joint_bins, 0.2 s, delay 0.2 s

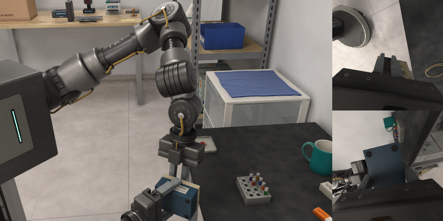R joints 55 0 -72 83 -15 2 -37, 506 268 112, 10 100 -1, 0 -1 -100, 70. L joints -49 137 44 115 -55 22 80, 483 309 114, 2 -15 -99, 98 20 -1, 19. Torso joints 616. Camera 858 -209 665, -56 69 -46, 78 63 0

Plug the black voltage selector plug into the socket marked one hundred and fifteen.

128 128 128 128 128 128 128 139 127 130 129 129 129 128 130 0 128
